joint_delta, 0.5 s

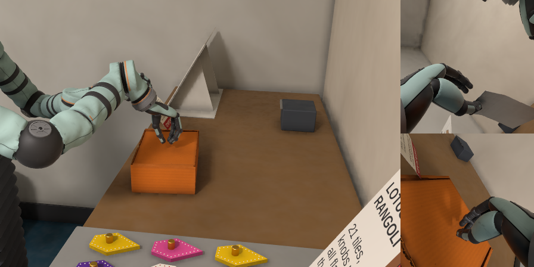R joints 72 25 -48 86 62 -95 78, 610 -4 104, 3 1 -100, 97 23 3, 5, tips 13 31 104, 17 48 105, 3 49 105. L joints 26 33 -34 122 -40 -65 86, 556 170 178, 92 14 -36, -37 8 -93, 28, tips 13 -18 105, 17 -59 105, 4 -59 106. Torso joints 195. Base. Camera 592 -1064 556, 9 92 -38, 100 -9 2

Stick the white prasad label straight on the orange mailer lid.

R482482484496456480572509t500496500i500504500m500503499 L500500500499500500500498t500498500i500500500m500500500 B500500500
